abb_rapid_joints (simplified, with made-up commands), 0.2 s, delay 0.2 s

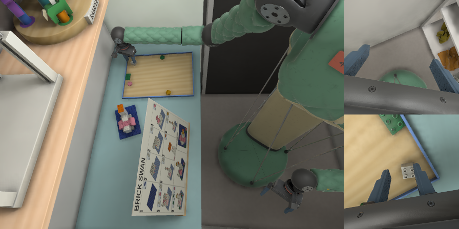R joints -23 29 59 82 35 -94 -71, 183 -953 76, 0 0 -100, 28 -96 0, 41. L joints -17 36 -46 121 -16 -66 61, 361 143 -11, 50 0 -86, 0 -100 0, 110. Torso joints 916. Base. Camera 595 -147 1049, -26 -33 -91, -62 77 -11
T_ROB_R: MoveAbsJ [-23.2,29.1,59.2,82.2,34.8,-94.2,-70.5], v10, fine, tool0;
T_ROB_R: g_MoveTo 41.2;
T_ROB_L: MoveAbsJ [-17.0,36.0,-46.1,121.1,-15.9,-66.3,61.1], v10, fine, tool0;
T_ROB_L: g_MoveTo 110.0;
Set_torso [915.6];
Set_base [0.0,0.0,0.0];

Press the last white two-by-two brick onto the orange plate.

T_ROB_R: MoveAbsJ [-23.4,29.5,60.4,78.5,34.3,-91.8,-70.4], v80, fine, tool0;
Set_base [-0.1,0.0,0.0];
